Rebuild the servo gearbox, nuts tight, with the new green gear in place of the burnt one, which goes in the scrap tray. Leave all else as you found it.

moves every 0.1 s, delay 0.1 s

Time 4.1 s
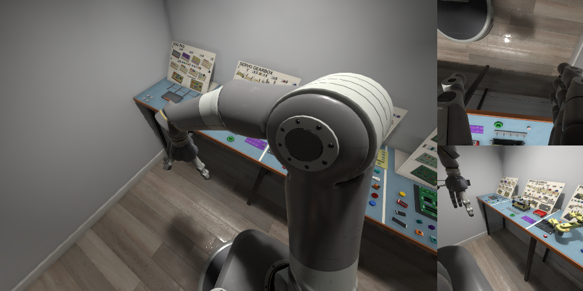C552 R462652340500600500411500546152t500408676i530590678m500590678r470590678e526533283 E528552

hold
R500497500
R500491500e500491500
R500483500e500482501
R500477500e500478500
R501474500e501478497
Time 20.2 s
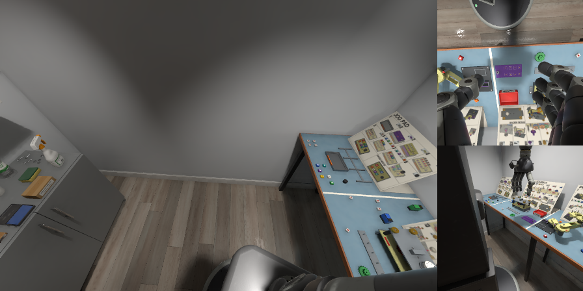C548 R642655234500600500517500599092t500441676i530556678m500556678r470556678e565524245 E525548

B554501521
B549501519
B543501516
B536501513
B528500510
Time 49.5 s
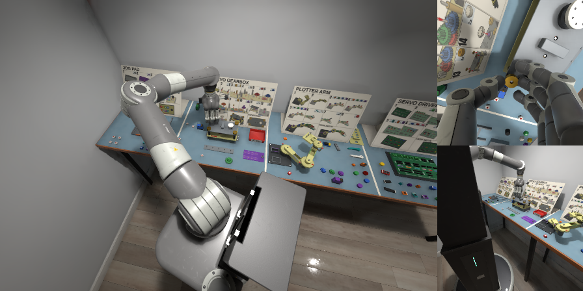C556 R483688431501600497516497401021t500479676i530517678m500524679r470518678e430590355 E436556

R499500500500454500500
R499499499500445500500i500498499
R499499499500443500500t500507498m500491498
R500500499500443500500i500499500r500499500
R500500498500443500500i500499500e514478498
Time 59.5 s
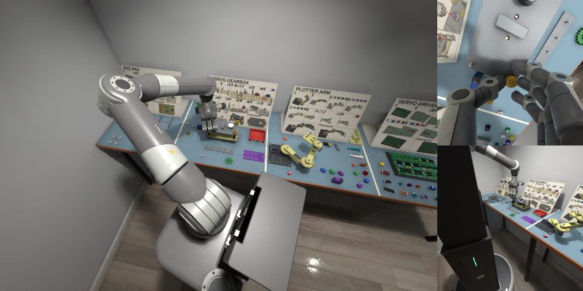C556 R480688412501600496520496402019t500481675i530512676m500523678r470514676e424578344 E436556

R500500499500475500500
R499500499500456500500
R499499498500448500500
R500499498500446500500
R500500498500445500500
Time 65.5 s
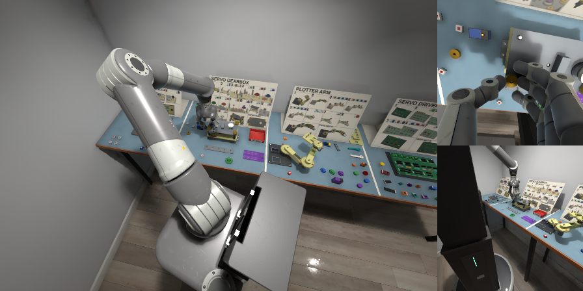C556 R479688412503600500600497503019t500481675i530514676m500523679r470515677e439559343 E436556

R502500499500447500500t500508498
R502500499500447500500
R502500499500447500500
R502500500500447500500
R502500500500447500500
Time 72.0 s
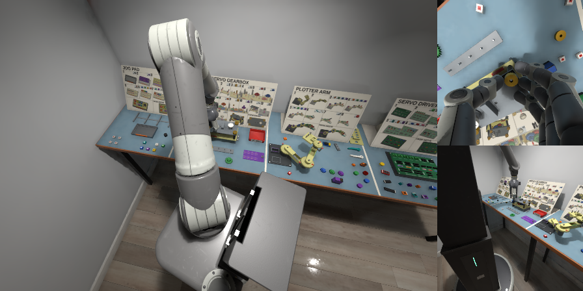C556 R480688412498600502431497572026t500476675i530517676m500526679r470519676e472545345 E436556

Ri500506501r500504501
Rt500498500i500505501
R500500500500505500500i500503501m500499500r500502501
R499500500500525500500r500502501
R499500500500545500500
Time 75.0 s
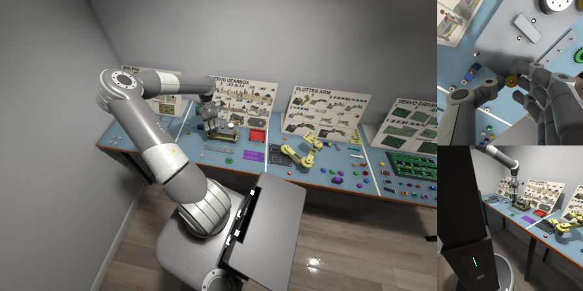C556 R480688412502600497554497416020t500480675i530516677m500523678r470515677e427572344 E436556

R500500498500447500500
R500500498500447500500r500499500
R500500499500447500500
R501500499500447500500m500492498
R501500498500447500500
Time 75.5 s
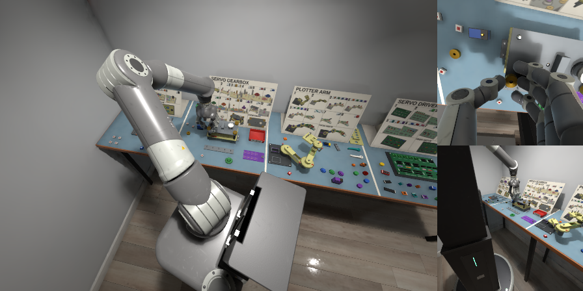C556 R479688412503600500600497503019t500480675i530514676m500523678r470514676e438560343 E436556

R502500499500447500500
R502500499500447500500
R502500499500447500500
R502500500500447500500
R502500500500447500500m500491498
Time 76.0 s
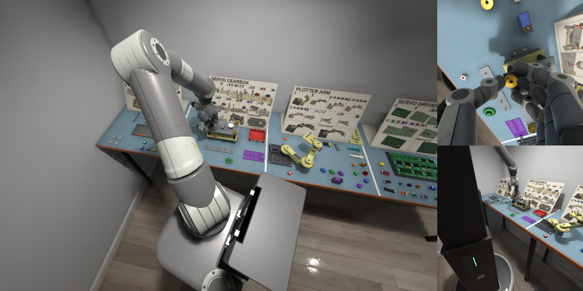C556 R480688411502600503549497587019t500480675i530514676m500523679r470513676e453550343 E436556

R502500500500447501500i500499500
R502500501500447501500
R502500501500447500500
R501500501500452500500t500505498m500494498
R501501501500472500500t500501499m500498499
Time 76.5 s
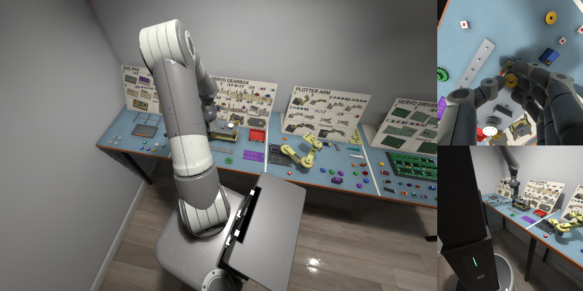C556 R480688411498600503450496587019t500480675i530513676m500523679r470513676e469545344 E436556

Rt500499500i500501500m500501500r500501500
Rt500498500i500503500m500502500r500503500
Rt500497500i500505500m500503500r500504500
Rt500495500i500507500m500505500r500506500
R500500500t500494500i500508501m500502499r500508501
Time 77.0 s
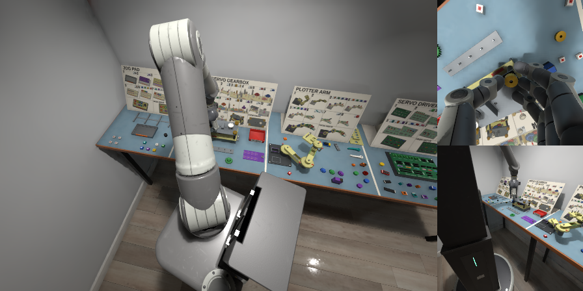C556 R480688412498600503431496572024t500478675i530515676m500525679r470515676e473545345 E436556

Rt500496500i500507501m500500499r500507501
R500500500500505500500i500505501m500498499r500505501
R499500500500525500500t500499501i500503501r500503501
R498500500500544500500r500502501
R498500500500552500500i500501501e471506498
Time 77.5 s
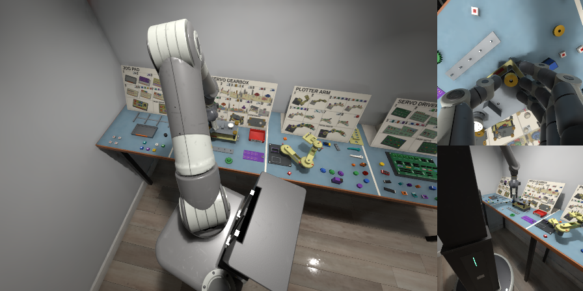C556 R480688412498600503444496583030t500473675i530524677m500526678r470524677e470545344 E436556

R499500500500553500500
R500500500500553500500
R500500500500553500500
R500500500500553500500
R499500500500553500500
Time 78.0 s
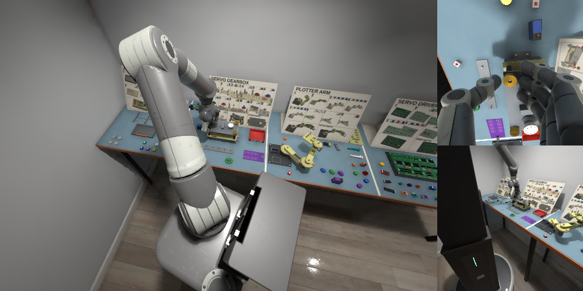C556 R480688412501600503541497591030t500472676i530525678m500526678r470525678e455549343 E436556

R499500500500553500500
R500500500500553500500
R500500501500553500500
R500500501500553500500
R500501501499553499500e473526501
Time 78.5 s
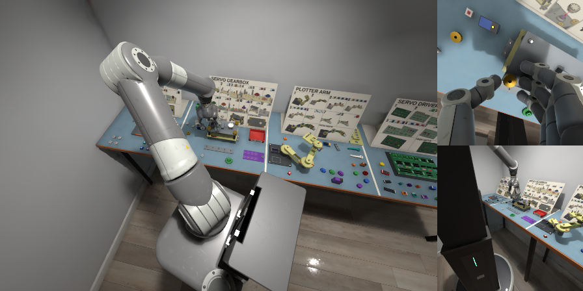C556 R480688412503600501599497511030t500472676i530525678m500526678r470525678e440558343 E436556

R500501500499553500500
R500500500500552500500
R501500500500552500500t500505500i500495500m500495500r500495500
R500500501500553500500
R500500502500548500500t500505500i500495500r500495500
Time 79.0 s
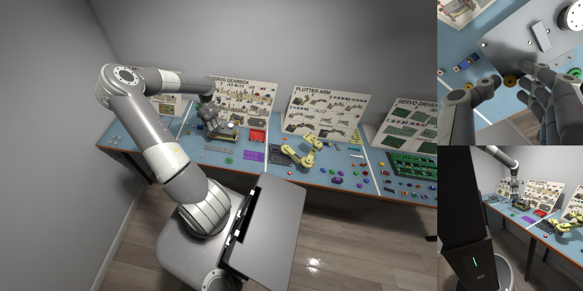C556 R480688412502600497561497421029t500473676i530525678m500525678r470524678e428571344 E436556

R500501501500528500500t500505500i500495500m500500501r500495500
Rt500501500i500499500m500498500r500499500
R500500500t500503498i500499499m500497499r500499499
Rt500506497i500498499m500494498r500498499
R500500500500494500500t500508497i500497499m500494498r500497499
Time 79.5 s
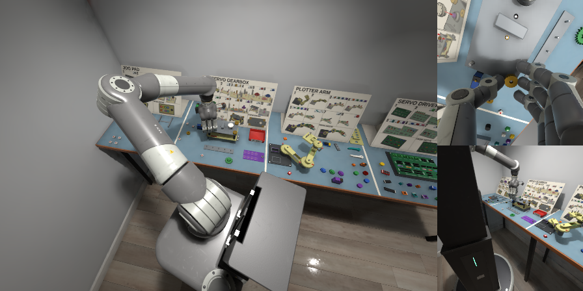C556 R480688412500600497520497402022t500478676i530519678m500524679r470518678e424577344 E436556

R500500500500474500500m500494498
R499500499500453500500t500507498i500497499m500493498r500497499
R500499498500444500500t500507498m500492498
R500499498500443500500
R500500498500443500500
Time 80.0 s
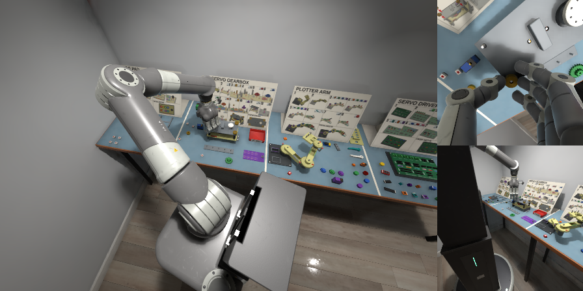C556 R480688412502600497572497431020t500480675i530515677m500523678r470515677e429569344 E436556

R500500498500444500500i500499500r500499500e519478498
R501500499500444500500m500492498
R501500499500444500500
R502500499501444500500
R502500499501443500500t500508498
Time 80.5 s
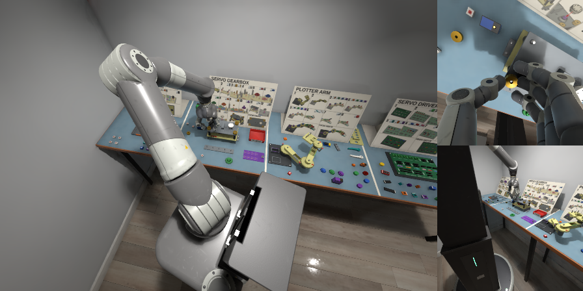C556 R479688412503600501594497533019t500480675i530514676m500523679r470514676e442557343 E436556

R502500499500443500500
R502500500499444500500
R502500500500444500500
R502500501500444501500
R502500501500443500500
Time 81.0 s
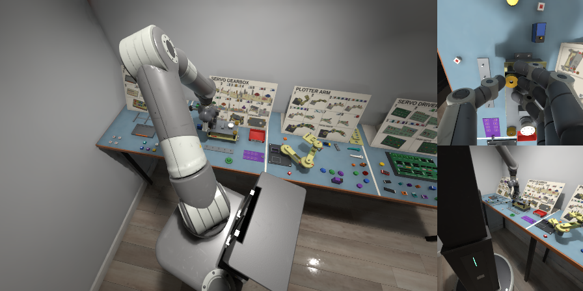C556 R480688411501600504514496599019t500480676i530514676m500523679r470514676e459548343 E436556

R502500501500444500500
R501500502500444500500
R501501502500444501500
R501501502500443501500
R500500502500443500500
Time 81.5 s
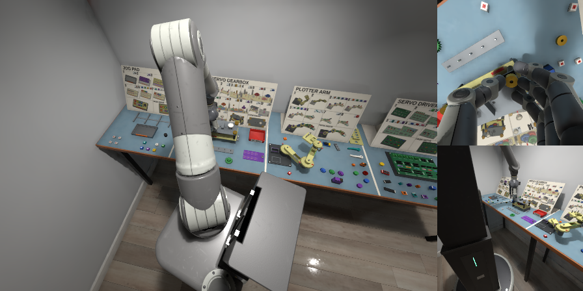C556 R480688412497600502419496558019t500480676i530514676m500523679r470514676e475545345 E436556

R500501502500444500500e518503504
R499501501499444500500t500508497i500499500m500490497r500499500
R499501501500443500500
R499501501500444500500
R499500500500444500500
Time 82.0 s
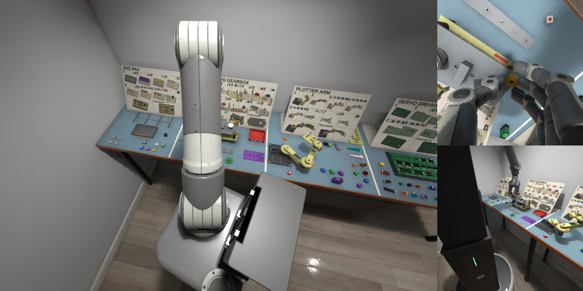C556 R481688412497600499411497454019t500481675i530514676m500523679r470513676e486545347 E436556

R499500500500449500500
R499496500500470500500
R499493500
R499491499
R500491499
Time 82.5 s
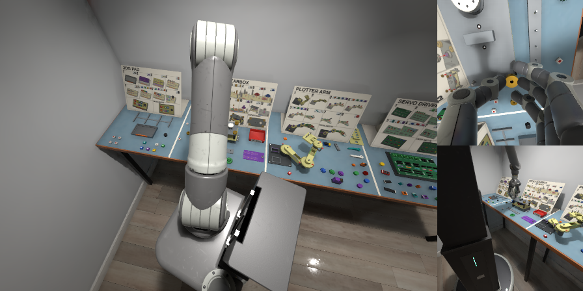C556 R480686412499600497463497407019t500481675i530513676m500523679r470513676e492546347 E436556

hold
hold
hold
hold
R496495499499509500500
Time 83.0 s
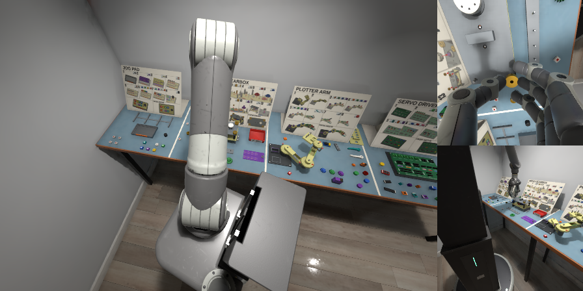C556 R480684412499600497462497408019t500481675i530513676m500523679r470513676e492545345 E436556

R489492498499520500500
R475495495500531500500
R464500492500540500500
R464506493500545500500
R470514494500547500500i500499500m500489497r500499500
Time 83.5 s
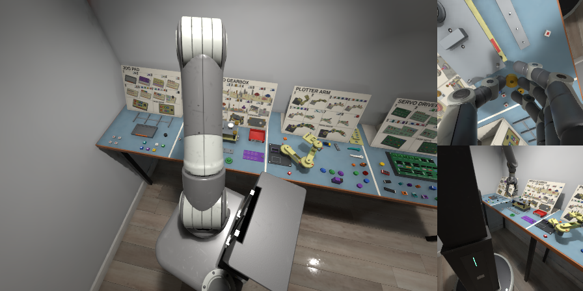C556 R470682410497600498425496434019t500481675i530513676m500523679r470513676e484543344 E436556

R480525496500549500500
R489535498500549500500
R496540499500547500500
R500540499500543500500
R501532500501530500500
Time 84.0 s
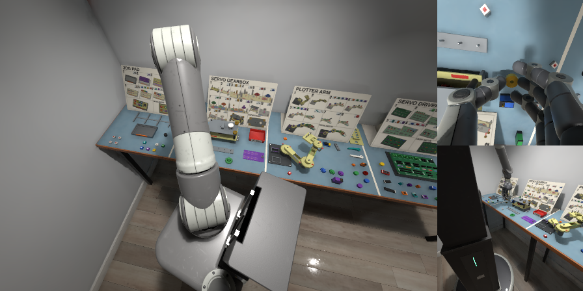C556 R460697408497600500402497520019t500481675i530512676m500524679r470512676e470550349 E436556

R501522500501514500500
R500516500500505500500
R501513500t500506498m500490497
R500508500t500503499m500496499e497505503
Rt500499500m500501500
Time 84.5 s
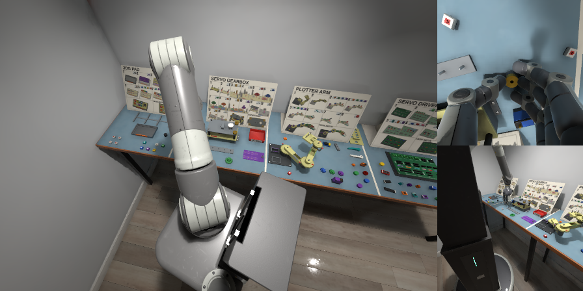C556 R460710408497600501412497548019t500481675i530512676m500524679r470512676e465558355 E436556

Rt500498500i500502500m500502500r500502500
Rt500497500i500504500m500503500r500504500
Rt500496500i500505500m500504500r500505500
Rt500493500i500510501m500505499r500510501
R500500499i500509501m500501499r500510501
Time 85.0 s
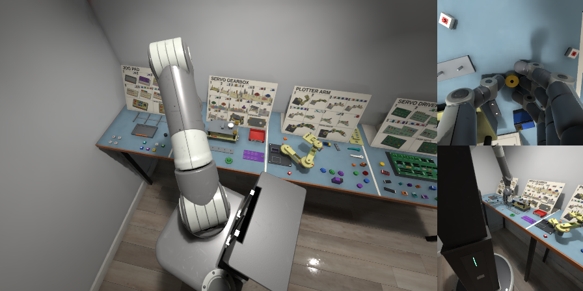C556 R460711408497600501412497547026t500478676i530515676m500527679r470515676e465558355 E436556

Ri500508501m500498499r500508501
hold
Rr500502501
Rt500499500
hold
Rm500499500
hold
R500499500
R500493500500501500500
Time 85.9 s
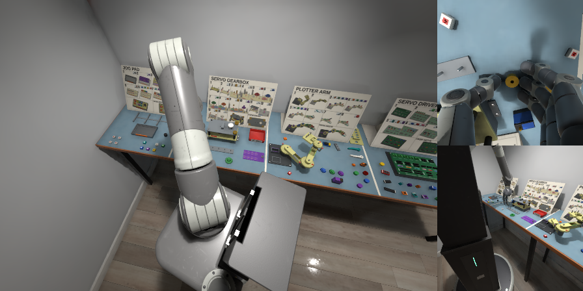C556 R460711408497600501412497547031t500472676i530525678m500527678r470526678e465558355 E436556

R502484500500502500500t500497500i500503501m500502500r500503500
R509471501501513500500t500494500i500507501m500506500r500506500
R519460502500527500500i500506500
R526453502499536500500
R530451504500540500500
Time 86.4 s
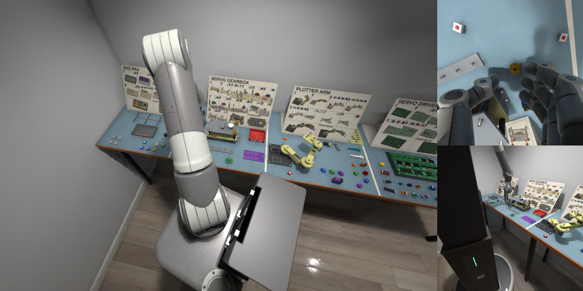C556 R465699409497600502424496565040t500468676i530530678m500531678r470530678e465550348 E436556

R538458505500543500500i500501500
R547469505499545500500
R555483506499545500500
R558495507499543499500
R557502507499540499500
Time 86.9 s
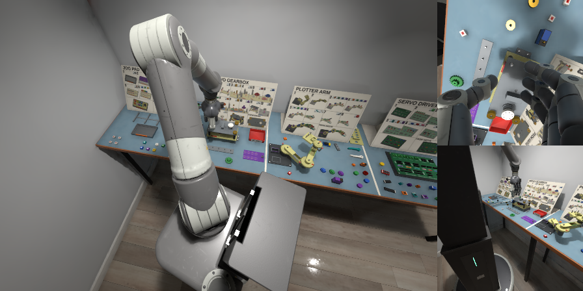C556 R488679412499600504497496600043t500466676i530532678m500532678r470532678e466542340 E436556

R553505506500537500500
R540509504500527500500
R524511502500515499500
R510513501500507499500
R502513500t500502500i500498500m500497500r500497500
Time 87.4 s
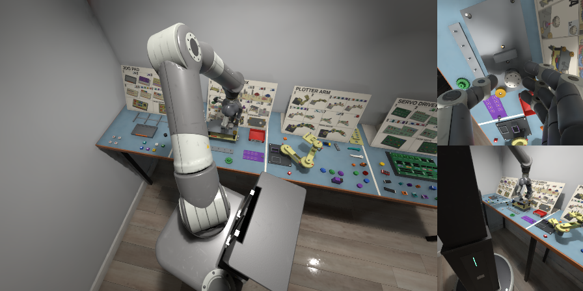C556 R512682414501600502553497585043t500466676i530532678m500532678r470532678e470550349 E436556

R500509500t500511500i500489500m500488500r500488500
Rt500512500i500488500m500487500r500487500
Rt500512500i500489500m500489500r500494500
Rt500499500i500495500m500500499r500495500
Rt500503499i500501500m500494498r500498499
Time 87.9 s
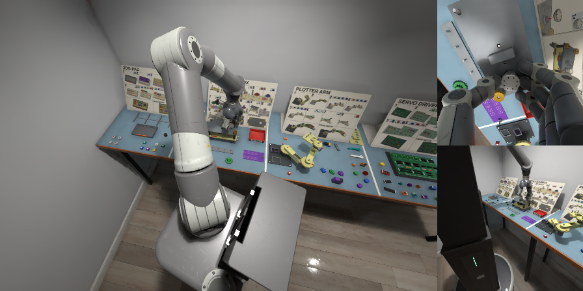C556 R513686415502600502554497584030t500473677i530521678m500527680r470521678e470552351 E436556

Rt500508497i500499499m500490497r500495499
Rt500515495i500496498m500488497r500494498
Rt500517494i500494498m500487496r500493498
Rm500485496
Ri500496499m500483495r500496499
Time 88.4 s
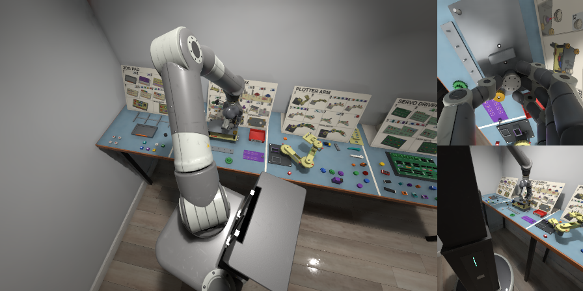C556 R513686415502600502554497584028t500476675i530517676m500528680r470515677e470552351 E436556

Rt500512496m500481494r500498499
hold
hold
R500498500
R500496500
R500495500
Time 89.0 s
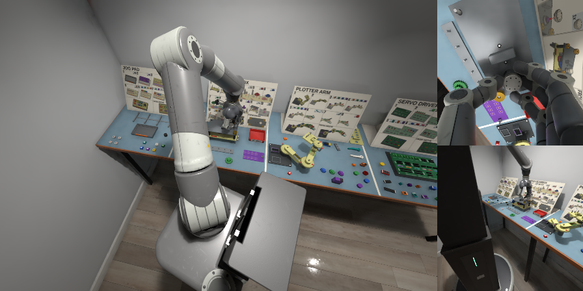C556 R513686414502600502554497584028t500477675i530513676m500529680r470511675e470552351 E436556

R501494500
R501493501
R500494500
R499493500
R499491500
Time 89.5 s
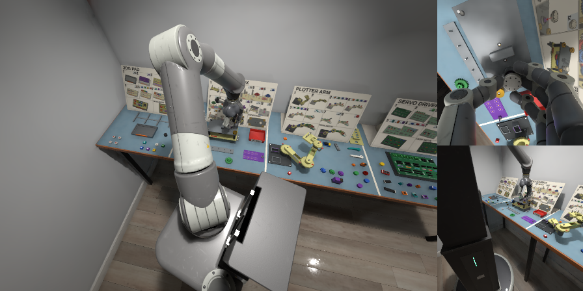C556 R513683415502600503554497584028t500477675i530513676m500529680r470511675e470550350 E436556

R500493499
hold
hold
R504500498500515500500e492504502
R509500496500530500500e486508504
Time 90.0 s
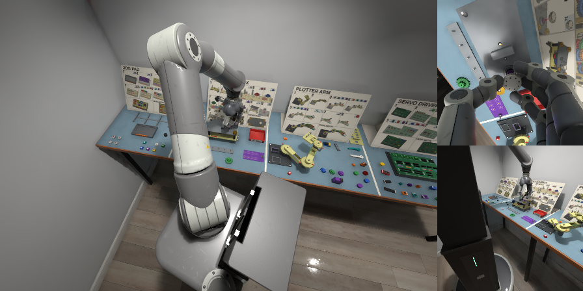C556 R513680414502600502557497582028t500477675i530513676m500529680r470511675e470549348 E436556

R513500494500541500500
R516501493500549500500
R517500493500552500500
R516500493500552499500
R516500493500552499500
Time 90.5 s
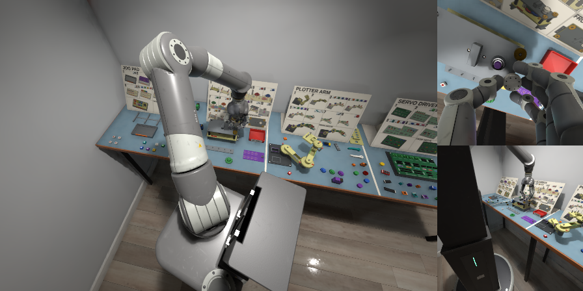C556 R521680411503600500600497509028t500477675i530513676m500529680r470511675e462555352 E436556

R516500492500552500500
R517501492500552500500
R517502493500552500500
R517506493500552500500
R516512493500549500500
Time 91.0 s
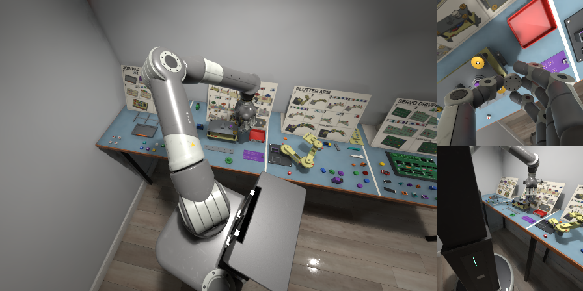C556 R530681407502600497561497421028t500477675i530513676m500529680r470511675e456567358 E436556

R513526494500538500500
R508539497500524500500
R504545499500511499500e500535515
R501544499500503499500e500532512
R499534499
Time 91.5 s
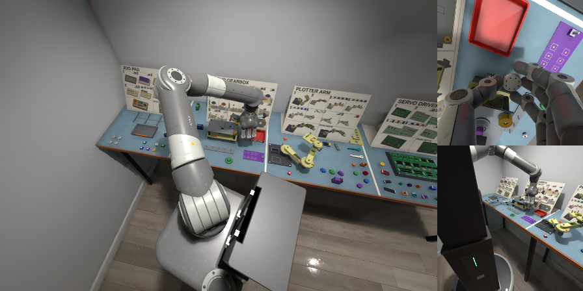C556 R535700405500600496513496401028t500477675i530513676m500529680r470511675e456585367 E436556

R499523499
R500516499
R500513500t500509497m500485496
R500507500500500500500t500503499m500495499
Rt500499500i500501500m500501500r500501500
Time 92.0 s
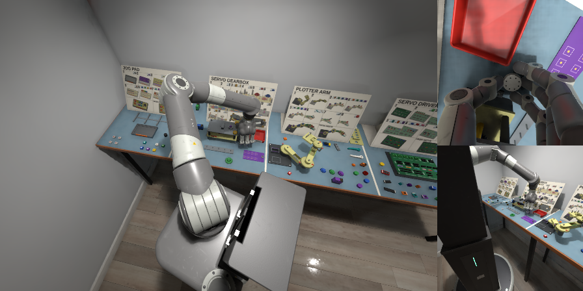C556 R535711405500600496514496401028t500477675i530513676m500529680r470511675e457593370 E436556

Rt500497500i500502500m500502500r500502500
Rt500496500i500504500m500503499r500504500
R500500500t500495500i500505500m500503499r500505500
Rt500489501i500514502m500507499r500516502
Rt500488500i500514502m500503499r500516502
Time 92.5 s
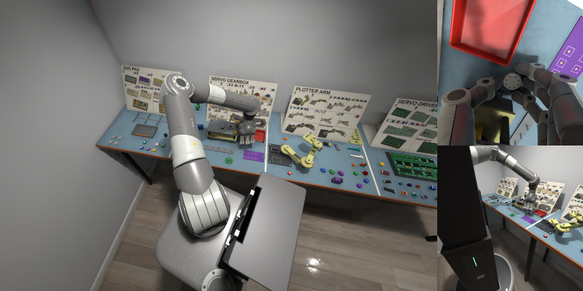C556 R535711405500600496513496401036t500473675i530518676m500533679r470515675e457594370 E436556

Rt500488500i500512502m500499499r500514502
Rt500490500
Rm500497500
hold
Rt500499500i500501500m500499500
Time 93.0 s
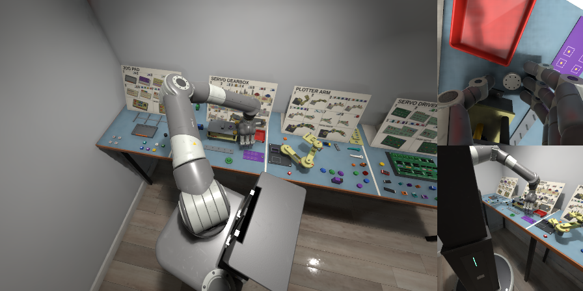C556 R535711405500600496513496401050t500460675i530531678m500533678r470531678e457594370 E436556

Rr500501500
Rt500501500
Rt500502500
Rt500503501
Rt500504501
Rt500504501
R500498499t500505500
R500493499
R500483500500498500500t500507499i500495500m500494499r500496500
R500470500500491500500t500506499
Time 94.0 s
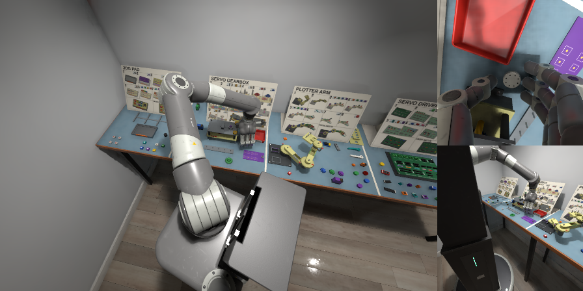C556 R535708404500600497514497401044t500465676i530532678m500532678r470532678e457593370 E436556

R500460501500484500500t500506500m500495500
R499453501500479500500t500501500i500501500m500500501r500501500
R494455508499476500500t500505499i500498500m500498500r500498500
R484467523499474500500t500501500i500499500m500499500r500501500
R477482534499474500500t500506499i500497500m500497499r500497500
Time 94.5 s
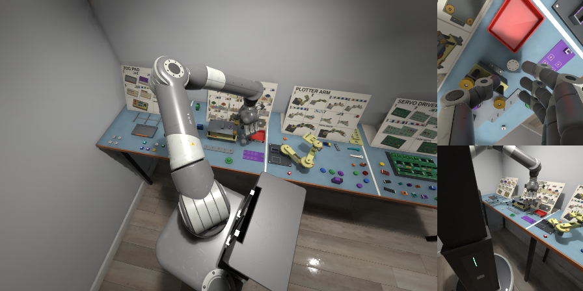C556 R533686408502600497548497412032t500471676i530527678m500527678r470528678e456575363 E436556

R475494537499477500500t500500501i500499500m500499500r500499500
R479501532500482500500t500499500r500498500
R486506520500489501500
R494509510501495501500
R498512504
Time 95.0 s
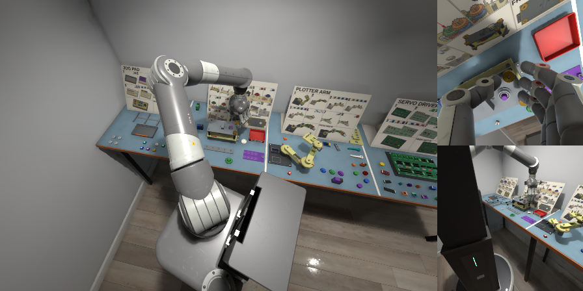C556 R523685423503600497575496434031t500472676i530526678m500526678r470526678e456575362 E436556

R500510500t500505500i500496500m500495500r500495500
R500505499500500500500t500510500r500490500
Rt500504500i500496500m500495500
Rt500504500i500495500m500501500r500496500
Rt500499500r500498500
